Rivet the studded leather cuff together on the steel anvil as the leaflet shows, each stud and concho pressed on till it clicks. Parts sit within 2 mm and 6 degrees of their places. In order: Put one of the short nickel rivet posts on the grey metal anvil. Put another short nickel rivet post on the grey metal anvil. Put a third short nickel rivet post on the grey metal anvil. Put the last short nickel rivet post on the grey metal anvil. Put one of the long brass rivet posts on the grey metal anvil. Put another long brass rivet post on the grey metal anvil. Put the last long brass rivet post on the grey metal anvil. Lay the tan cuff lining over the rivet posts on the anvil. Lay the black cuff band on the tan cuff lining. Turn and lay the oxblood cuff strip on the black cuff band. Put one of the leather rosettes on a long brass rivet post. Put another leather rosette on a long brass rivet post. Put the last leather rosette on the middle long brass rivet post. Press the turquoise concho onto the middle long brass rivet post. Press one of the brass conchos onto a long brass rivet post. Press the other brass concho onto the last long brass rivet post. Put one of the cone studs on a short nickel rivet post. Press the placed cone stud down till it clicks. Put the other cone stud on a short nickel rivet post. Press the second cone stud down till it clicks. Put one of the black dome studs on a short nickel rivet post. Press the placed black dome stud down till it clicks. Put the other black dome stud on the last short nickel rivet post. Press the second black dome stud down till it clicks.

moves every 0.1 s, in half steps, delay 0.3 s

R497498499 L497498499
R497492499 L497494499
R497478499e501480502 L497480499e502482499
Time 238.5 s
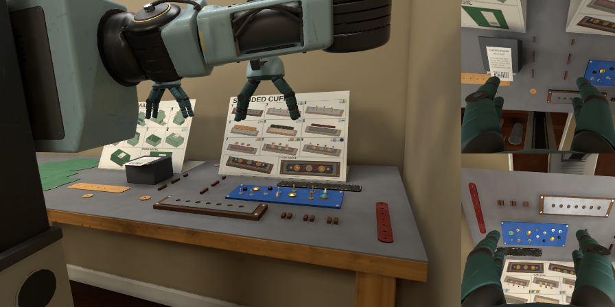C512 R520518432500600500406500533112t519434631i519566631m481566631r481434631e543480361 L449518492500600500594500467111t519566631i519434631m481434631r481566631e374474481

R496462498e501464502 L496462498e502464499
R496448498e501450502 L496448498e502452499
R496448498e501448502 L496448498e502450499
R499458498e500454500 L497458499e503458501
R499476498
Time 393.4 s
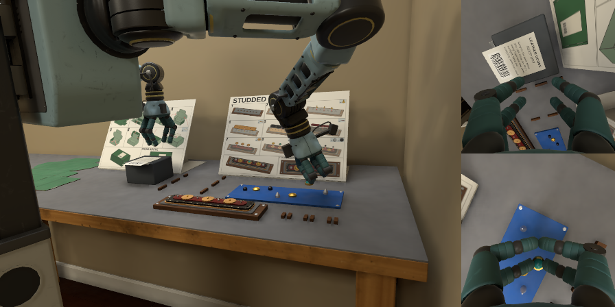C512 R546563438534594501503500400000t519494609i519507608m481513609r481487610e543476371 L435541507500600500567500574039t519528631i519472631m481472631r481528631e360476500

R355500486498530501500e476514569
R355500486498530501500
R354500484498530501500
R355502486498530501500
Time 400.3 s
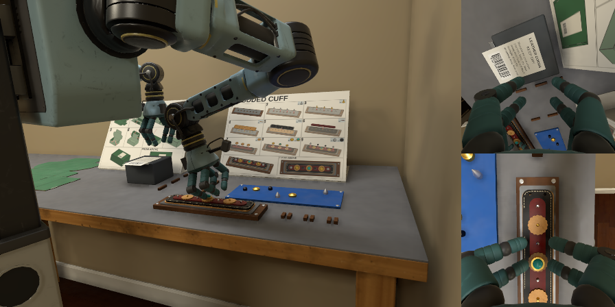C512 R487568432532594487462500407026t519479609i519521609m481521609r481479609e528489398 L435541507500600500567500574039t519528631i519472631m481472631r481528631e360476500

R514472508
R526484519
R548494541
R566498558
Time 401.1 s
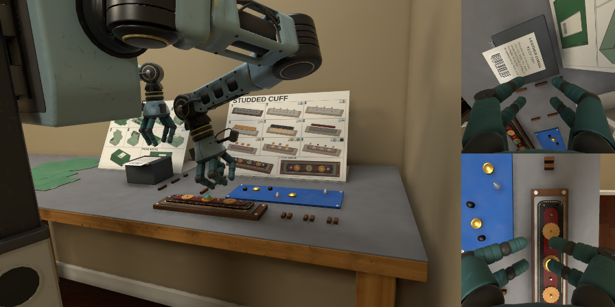C512 R496563442531594487462499408026t519479609i519521609m481521609r481479609e529485397 L435541507500600500567500574039t519528631i519472631m481472631r481528631e360476500

R580506568
R569510559
R550514542
R532516525
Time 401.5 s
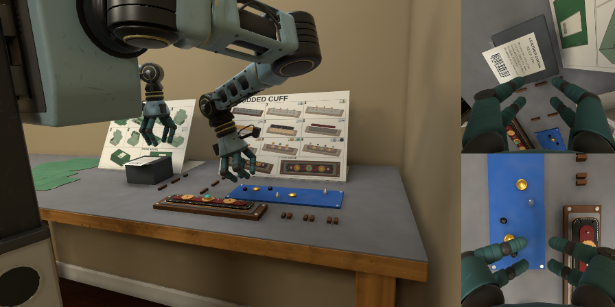C512 R511564454531594486462499408026t519479609i519521609m481521609r481479609e528485399 L435541507500600500567500574039t519528631i519472631m481472631r481528631e360476500

R515518512
R507516503
R502512499
R501508497
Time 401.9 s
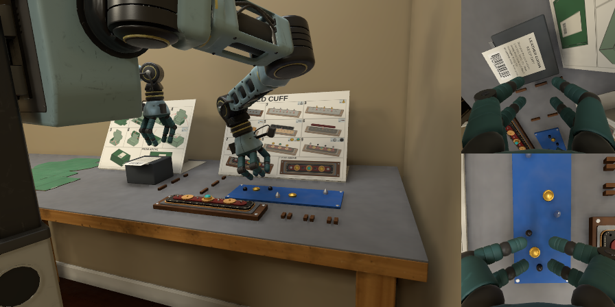C512 R517566460531594486462499408026t519479609i519521609m481521609r481479609e526486401 L435541507500600500567500574039t519528631i519472631m481472631r481528631e360476500

hold
hold
hold
hold
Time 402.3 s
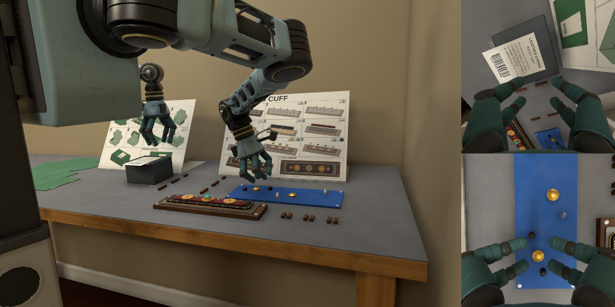C512 R518568460531594487462500407026t519479609i519521609m481521609r481479609e526487401 L435541507500600500567500574039t519528631i519472631m481472631r481528631e360476500

hold
R502510496
R504522495
R504526495
R501522497
R499516498
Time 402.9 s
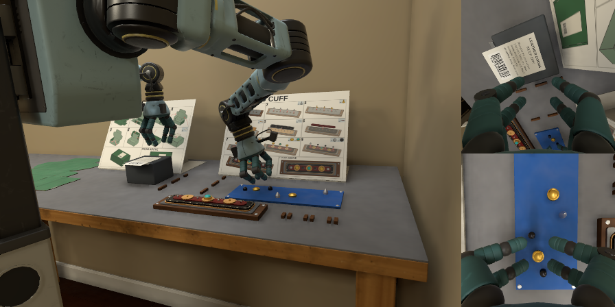C512 R518570460532594487462500407026t519479609i519521609m481521609r481479609e526488401 L435541507500600500567500574039t519528631i519472631m481472631r481528631e360476500

R499510498
R501506497
hold
hold
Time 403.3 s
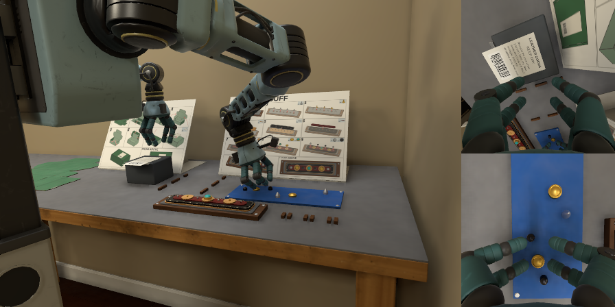C512 R518573460532594487462500407026t519479609i519521609m481521609r481479609e525490401 L435541507500600500567500574039t519528631i519472631m481472631r481528631e360476500

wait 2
Rt500505500i500495500m500495500r500505500
R502500496
Rt500505500i500495500r500505500
Rt500505500i500495500m500495500r500505500
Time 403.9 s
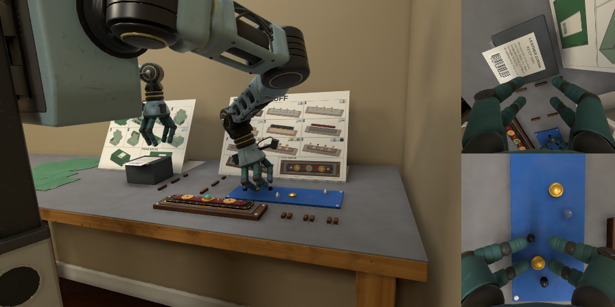C512 R518573460532594487462500407024t519480609i519520609m481520609r481480609e525490401 L435541507500600500567500574039t519528631i519472631m481472631r481528631e360476500

Rt500505500i500495500r500505500
Rt500505500i500495500m500495500r500505500
Rt500505500i500495500m500495500r500505500
Rt500505500i500495500m500501500r500499500
